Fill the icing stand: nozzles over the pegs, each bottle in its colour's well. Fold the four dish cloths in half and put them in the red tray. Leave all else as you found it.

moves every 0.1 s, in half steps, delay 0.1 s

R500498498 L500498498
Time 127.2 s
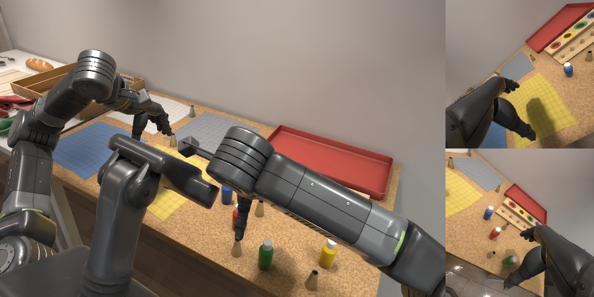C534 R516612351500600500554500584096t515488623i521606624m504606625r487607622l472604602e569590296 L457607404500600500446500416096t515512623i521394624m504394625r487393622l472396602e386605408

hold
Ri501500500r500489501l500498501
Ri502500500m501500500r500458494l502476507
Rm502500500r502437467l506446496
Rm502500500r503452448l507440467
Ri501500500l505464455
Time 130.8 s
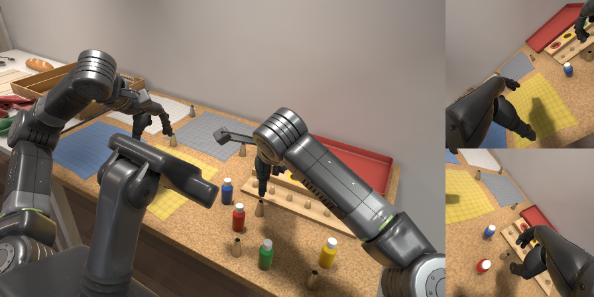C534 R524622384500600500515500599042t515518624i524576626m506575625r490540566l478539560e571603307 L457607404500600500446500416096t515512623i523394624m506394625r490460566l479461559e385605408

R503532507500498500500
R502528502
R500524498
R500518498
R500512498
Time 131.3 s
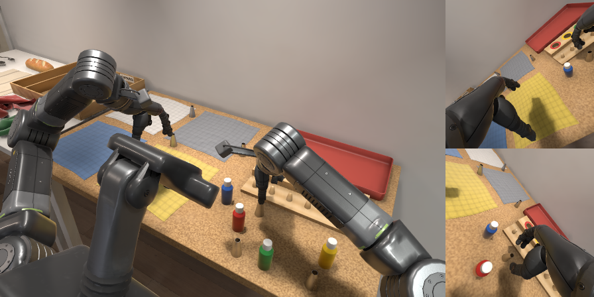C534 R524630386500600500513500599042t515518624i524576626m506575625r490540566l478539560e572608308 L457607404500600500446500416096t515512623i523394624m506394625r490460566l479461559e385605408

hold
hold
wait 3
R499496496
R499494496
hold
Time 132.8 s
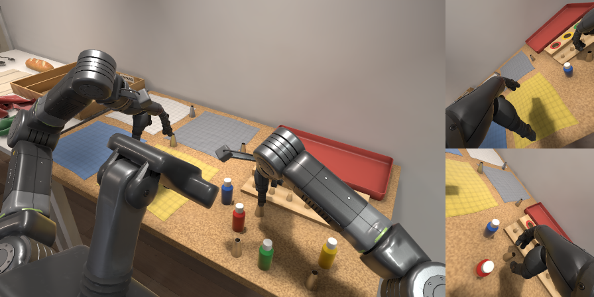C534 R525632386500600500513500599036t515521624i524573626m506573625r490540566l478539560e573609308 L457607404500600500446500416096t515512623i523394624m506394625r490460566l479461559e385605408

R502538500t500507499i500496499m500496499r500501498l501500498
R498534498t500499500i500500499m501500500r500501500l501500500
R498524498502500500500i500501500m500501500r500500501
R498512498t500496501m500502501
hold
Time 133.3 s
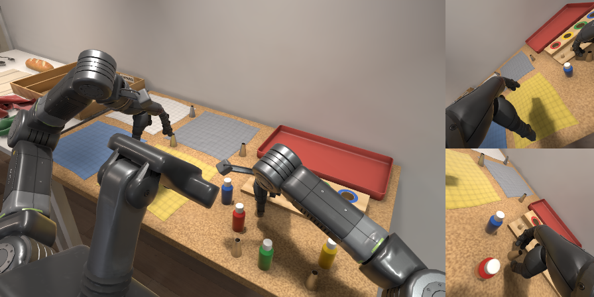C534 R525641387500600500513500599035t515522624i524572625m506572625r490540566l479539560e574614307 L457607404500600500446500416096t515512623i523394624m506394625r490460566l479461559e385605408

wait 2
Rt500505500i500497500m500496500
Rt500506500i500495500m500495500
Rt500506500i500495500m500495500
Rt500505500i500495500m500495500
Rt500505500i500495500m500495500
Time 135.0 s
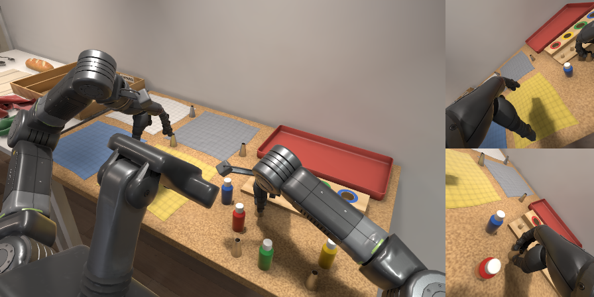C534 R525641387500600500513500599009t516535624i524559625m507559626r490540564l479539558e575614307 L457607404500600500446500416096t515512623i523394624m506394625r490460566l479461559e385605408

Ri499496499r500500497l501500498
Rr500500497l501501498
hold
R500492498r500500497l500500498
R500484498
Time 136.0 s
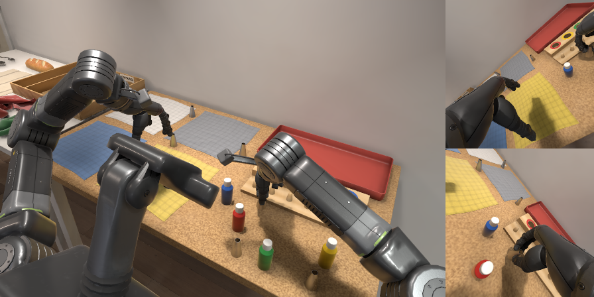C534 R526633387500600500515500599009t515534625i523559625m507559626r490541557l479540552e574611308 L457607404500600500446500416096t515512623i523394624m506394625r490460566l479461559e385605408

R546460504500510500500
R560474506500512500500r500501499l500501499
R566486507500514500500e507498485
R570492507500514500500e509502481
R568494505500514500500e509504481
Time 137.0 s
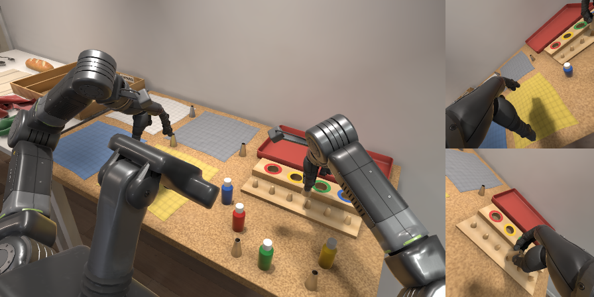C534 R554627391500600500534500594009t515534625i523559625m507559626r490542556l478542551e576610301 L457607404500600500446500416096t515512623i523394624m506394625r490460566l479461559e386605408

R511518498
R502512498
hold
R498500498
hold
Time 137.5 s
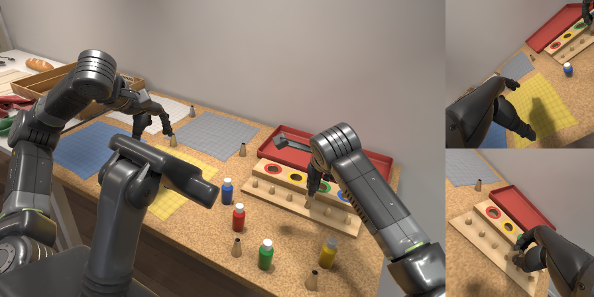C534 R556630391500600501535499594009t515534625i523559625m507559626r490542556l478542551e577612300 L457607404500600500446500416096t515512623i523394624m506394625r490460566l479461559e386605408

R498498498
hold
R498506500
R500512498
R500520498
R500520498
R498520498
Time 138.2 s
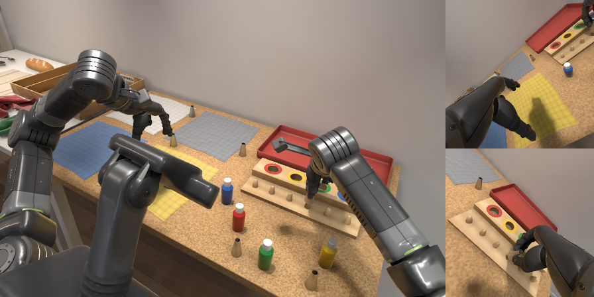C534 R556633391500600501535499594009t515534625i523559625m507559626r490542556l478542551e577614300 L457607404500600500446500416096t515512623i523394624m506394625r490460566l479461559e386605408

R498518498
R500514498
R500508498
hold
R498500498
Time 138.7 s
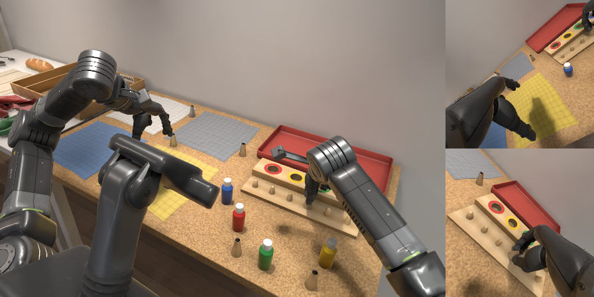C534 R556638391500600501535499594009t515534625i523559625m507559626r490542556l478542551e578616299 L457607404500600500446500416096t515512623i523394624m506394625r490460566l479461559e386605408

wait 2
Rt500507498i500497499m500496499r500501500
Rt500502500i500499500m500499500r500501500
Rt500499500i500501500m500501500r500499500
Rt500499500i500502500m500501500r500499500
Rt500498500i500502500m500502500
Rt500498500i500503500m500503500
Rt500494500i500506500m500506500r500500502l500499501
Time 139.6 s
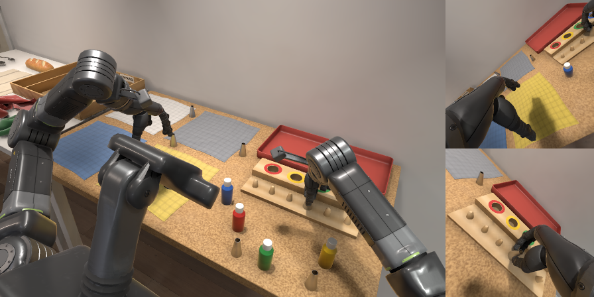C534 R556638391500600501535499594013t515532625i524561626m507561626r490542556l478542551e578616299 L457607404500600500446500416096t515512623i523394624m506394625r490460566l479461559e386605408

Rt500493500i500507500m500507500r500499504l500498504
Rt500495499m500505499r500499503l501497504
Ri500502500r500499506l501499505
hold
Rr500500504l500500503
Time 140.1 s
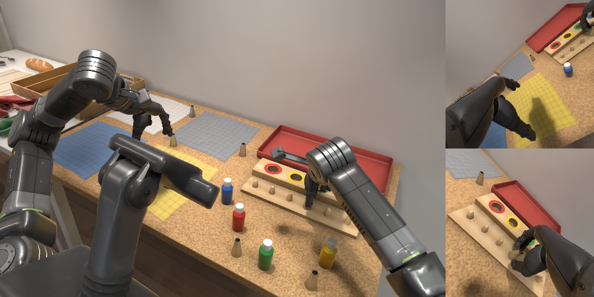C534 R556638391500600501535499594028t515526624i524568626m507568625r490540561l479539555e578616299 L457607404500600500446500416096t515512623i523394624m506394625r490460566l479461559e386605408

hold
Rr500500502l500500502
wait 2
R500484498
R498470498
R498452498e490472509
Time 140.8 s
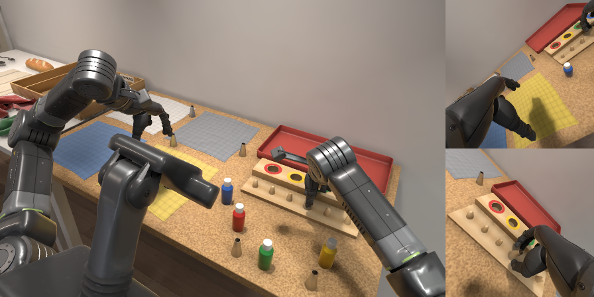C534 R556637391500600500535500594028t515525624i524568626m507569625r490540566l478539560e578616299 L457607404500600500446500416096t515512623i523394624m506394625r490460566l479461559e386605408

R495442495
R480434485500498500500
R462438471500496500500 L498498498
R440454458500494500500
R426476445500492500500
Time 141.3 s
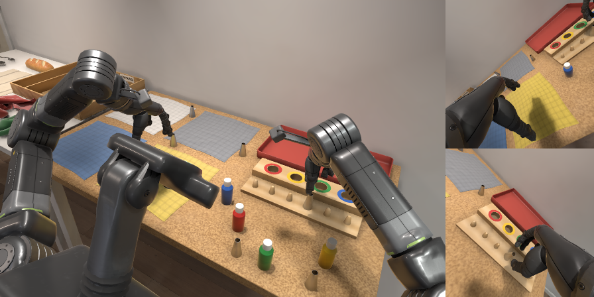C534 R552623388500600501533499594028t515525624i524568626m507569625r490540566l478539560e576609300 L457607404500600500446500416096t515512623i523394624m506394625r490460566l479461559e385605408

R421488440500492500500e500484486
R419490440500490500500
R419490440498490500500
R419492440498490502500
R419492440500490502500
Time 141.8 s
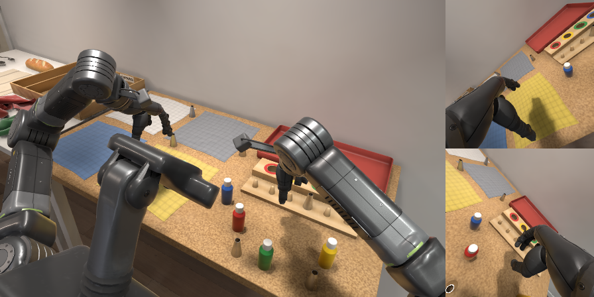C534 R534620375500600501527499596028t515525624i524568626m507569625r490540566l478539560e575604297 L457607404500600500446500416096t515512623i523394624m506394625r490460566l479461559e385605408

R421494440500490500500e488474502
R424498445500492500500
R433508450
R453522464498496502500
R473530479
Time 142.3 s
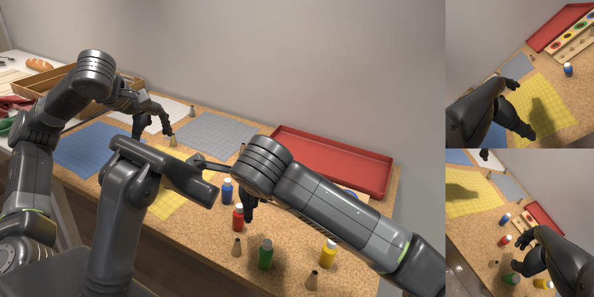C534 R513619360500600501519499598028t515525624i524568626m507569625r490540566l478539560e573598298 L457607404500600500446500416096t515512623i523394624m506394625r490460566l479461559e386606408

R491520492
R498506498
hold
hold
R500500498 L500500498
Re501498496 Le494498499
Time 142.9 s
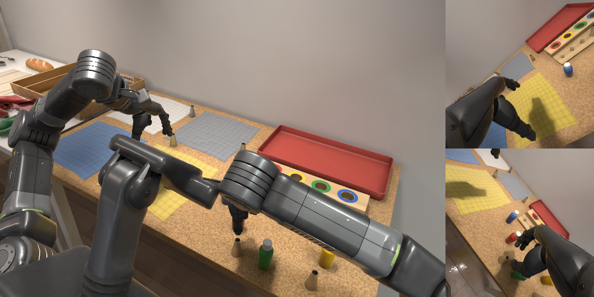C534 R509624357500600500518500598028t515525624i524568626m507569625r490540566l478539560e573599299 L457607404500600500446500416096t515512623i523394624m506394625r490460566l479461559e386606408

R500500500e501492492 L500502500e488492496
Re500486488 Le483486493
R500502498e500484486 Le481486491
Re501482484 Le480482489
Re499476482 Le476476484
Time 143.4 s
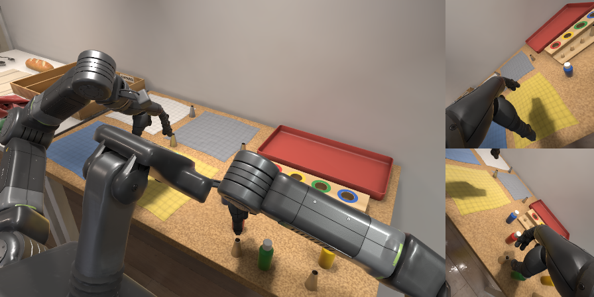C534 R509624357500600500518500598028t515525624i524568626m507569625r490540566l478539560e573596297 L457608404500600500446500416096t515512623i523394624m506394625r490460566l479461559e383603406

Re497476481 Le476476484
Re497474481 Le477472482
R500500498e497478483 L500500498e478474484
Re496480485 Le482476485
R498498498e494476485 Le482472485
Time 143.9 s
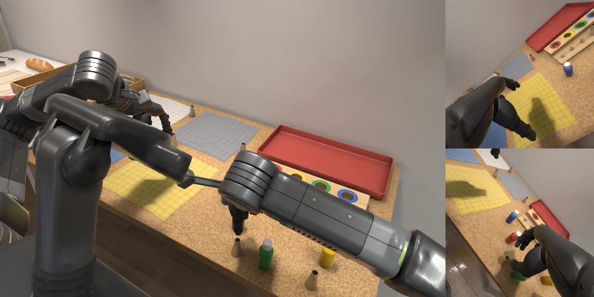C534 R510624357500600500518500598028t515525624i524568626m507569625r490540566l478539560e572589292 L457608405500600500446500416096t515512623i523394624m506394625r490460566l479461559e376596402

R498496498e494476485 L501496496e482472485
Re494476485 L499496496e482472485
R500496498e496480487 Le486476488
Re497488491 Le491486490
L500498498
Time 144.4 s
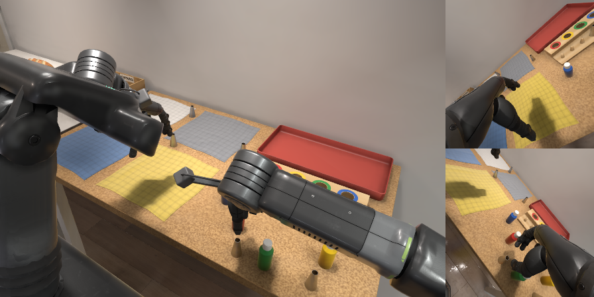C534 R509624357500600500518500598028t515525624i524568626m507569625r490540566l478539560e571583288 L457607404500600500446500416096t515512623i523394624m506394625r490460566l479461559e372589398

hold
R501498496
hold
hold
hold
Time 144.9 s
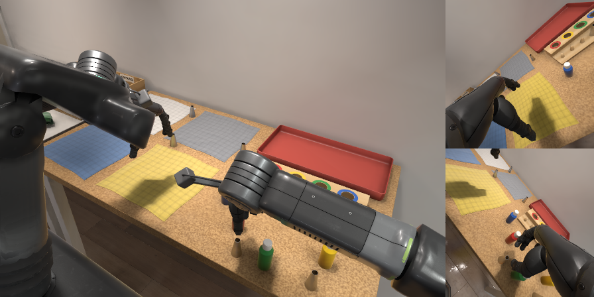C534 R510624357500600500518500598028t515525624i524568626m507569625r490540566l478539560e570583288 L457608404500600500446500416096t515512623i523394624m506394625r490460566l479461559e371588398

R498504498
R496512497
R496520497
R496524497
R498530498
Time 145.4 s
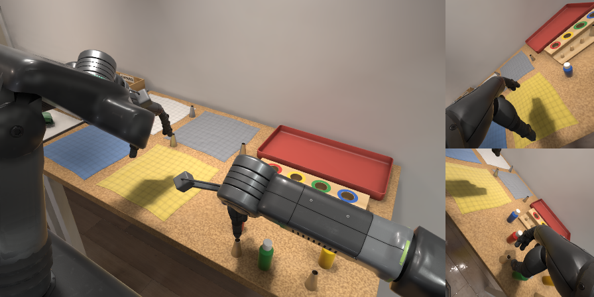C534 R509626357500600500518500598028t515525624i524568626m507569625r490540566l478539560e571584288 L457607404500600500446500416096t515512623i523394624m506394625r490460566l479461559e371588397

R498536498
R500536498
R500534498
R501530496e500514502
R499524496e500508502
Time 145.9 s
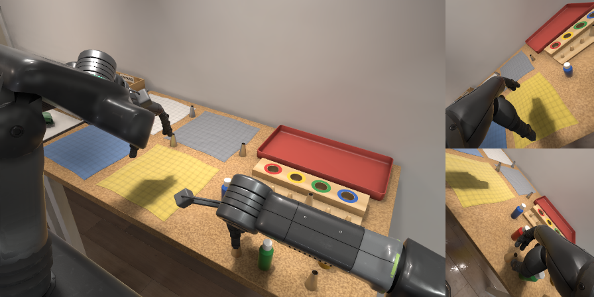C534 R509636357500600500518500598028t515525624i524568626m507569625r490540566l478539560e571589289 L457607404500600500446500416096t515512623i523394624m506394625r490460566l479461559e371588397

R500518498
R500512500
R500506498
hold
hold
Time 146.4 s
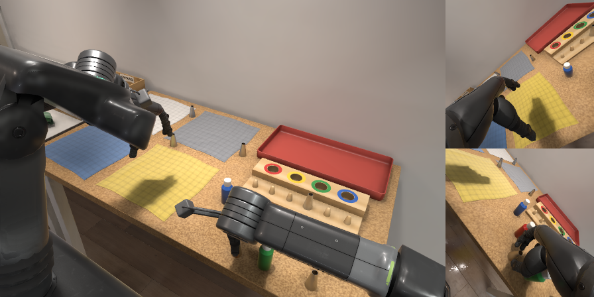C534 R509641357500600500518500598028t515525624i524568626m507569625r490540566l478539560e571591289 L457607404500600500446500416096t515512623i523394624m506394625r490460566l479461559e372588398

hold
Rt500504500i500494500m500496500
hold
Ri500494499m500496500
Rt500503500i500494499m500496500
Rt499503500i500495500m500496500
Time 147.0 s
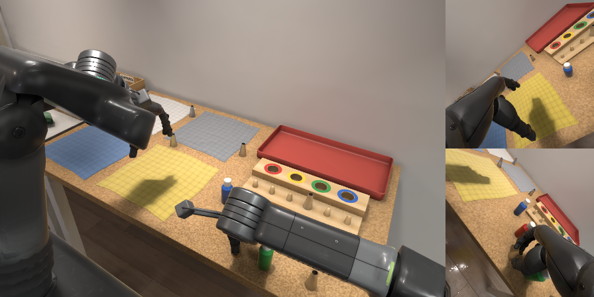C534 R509641357500600500518500598019t516529624i524562625m507564625r490540566l478539560e571592289 L457607404500600500446500416096t515512623i523394624m506394625r490460566l479461559e372588398

Rt499503500m500495500
Rt500503500i500496500m500495500
Rt500503500i500495500m500495500
Rt500499500i500495500m500498500
Rt500503499i499499499
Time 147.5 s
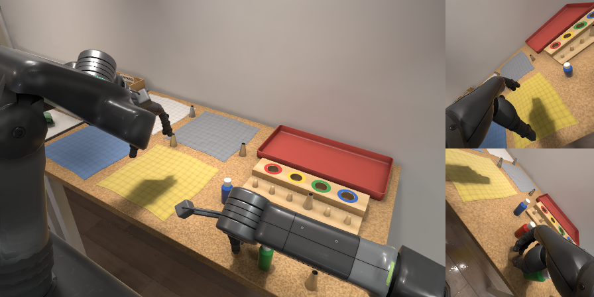C534 R509641357500600500518500598010t515532624i524556626m507558626r490540566l478539560e571591289 L457607404500600500446500416096t515512623i523394624m506394625r490460566l479461559e372588398

Rt501509497i499499498m499498498r500500498l501500498
Rt502513496i499497498m499496497r500500497
Rt501511497l501500497
Ri499495498m500495498r500500497
Rr500500497l500500498
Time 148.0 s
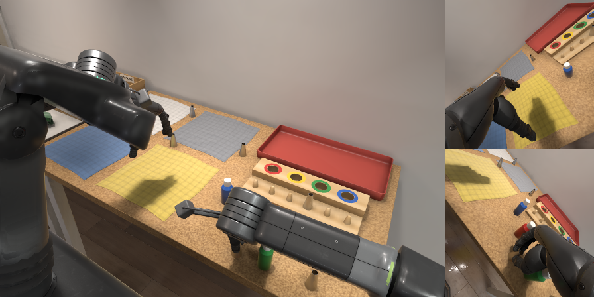C534 R509641357500600500518500598008t515534623i524556625m506558625r491540563l479539557e571592289 L457607404500600500446500416096t515512623i523394624m506394625r490460566l479461559e372588398

Rl500500498
Rr499500497l500500498
R500496498
R500488498r500501497l500501498
R500478498
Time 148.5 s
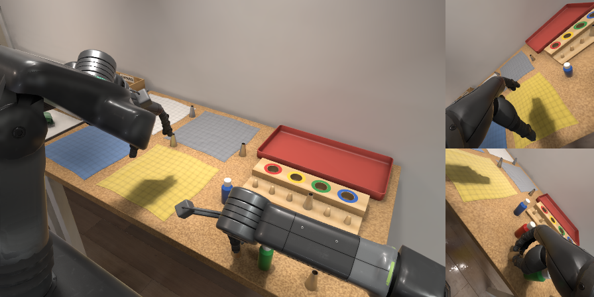C534 R509640357500600500518500598008t515534624i524556625m506558625r490540559l479540554e571591289 L457607404500600500446500416096t515512623i523394624m506394625r490460566l479461559e372588398

R498466498
R498456500r500501499l500501498
R498444500
R502436498
R512430502500502500500r499501499
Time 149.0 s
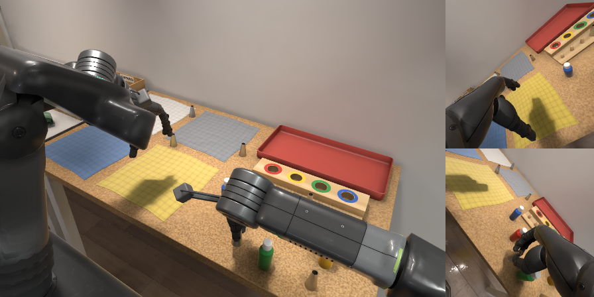C534 R509630357500600500518500598008t515534624i524556625m506558625r490542557l478541551e571587289 L457607404500600500446500416096t515512623i523394624m506394625r490460566l479461559e372588398

R525430508e497464483
R547448520500504500500
R566472529500506500500
R579492535500508500500
R581500536502510500500
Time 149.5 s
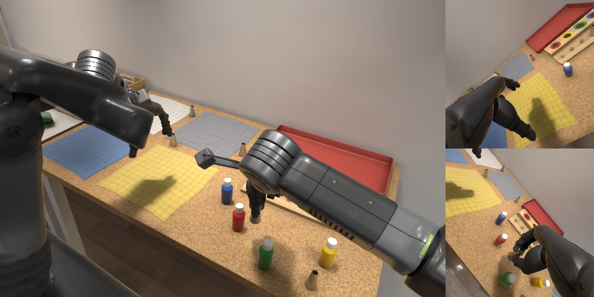C534 R520618362500600500522500598008t515534624i524556625m506558625r490542556l478541551e571581284 L457607404500600500446500416096t515512623i523394624m506394625r490460566l479461559e371588397

R581502536502512498500
R579500535500514498500
R579502535500514500500e503508496
R579502535500514500500e500502502
R581500536502514498500
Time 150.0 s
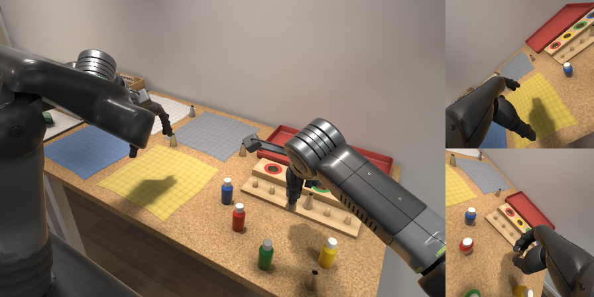C534 R541619372499600500532501595008t515534624i524556625m506558625r490542556l478541551e573585281 L457607404500600500446500416096t515512623i523394624m506394625r490460566l479461559e371588397

R579500535502512498500
R577502535500512498500
R572504532500512500500t500509498r500501500
R560516528502510500500
R549528520502508498500
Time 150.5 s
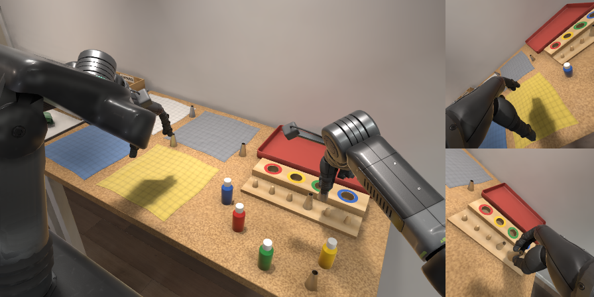C534 R561620381499600500543501590008t515534624i524556625m506558625r490543556l478541551e572587284 L457607404500600500446500416096t515512623i523394624m506394625r490460566l479461559e371588397

R530534513
R515536507e502514502
R504530501e502510500
R500522498e500504500
R498510498e500504500
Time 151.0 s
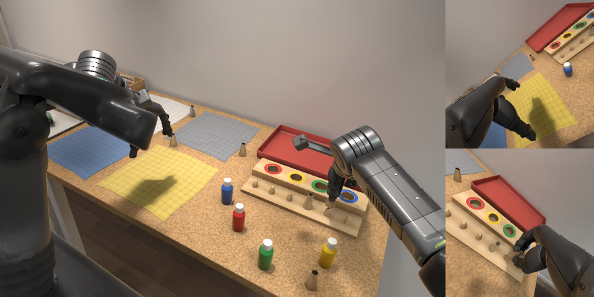C534 R567629384500600500545500589008t515534624i524556625m506558625r490543556l478541551e573590285 L457607404500600500446500416096t515512623i523394624m506394625r490460566l479461559e372589398

hold
hold
hold
hold
R500504500
